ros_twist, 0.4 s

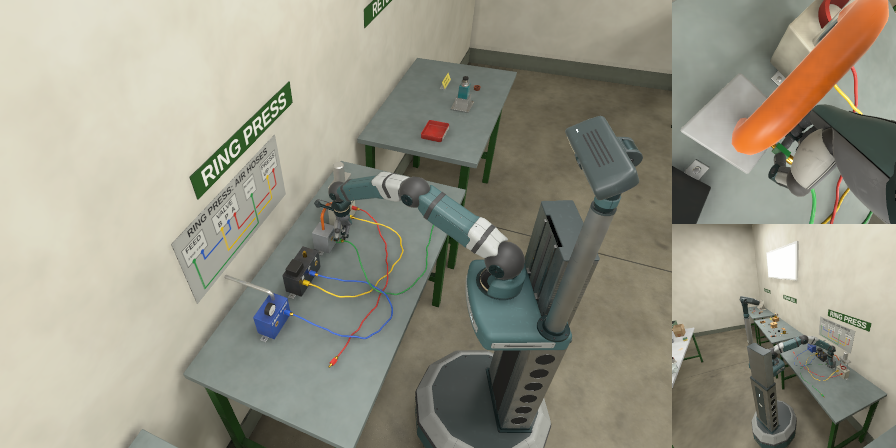R 585 -347 51, 19 59 -78, -39 -68 -61, 4, tips 18 33 107, 18 59 108, 7 46 62. Base. Camera 453 1008 1473, 7 -71 -70, -100 -4 -7

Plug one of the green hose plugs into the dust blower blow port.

twist: {linear: {x: 0.016, y: -0.010, z: -0.002}, angular: {x: -0.02, y: -0.03, z: 0.02}}
gripper: {position: 0.000}
thumb: {thumb_x: 0.000, thumb_y: 0.000, thumb_z: 0.000}
index: {index_x: 0.000, index_y: 0.000, index_z: 0.000}
middle: {middle_x: 0.000, middle_y: 0.000, middle_z: 0.000}
cmd_vel: {linear: {x: 0.000, y: 0.000}, angular: {z: 0.000}}
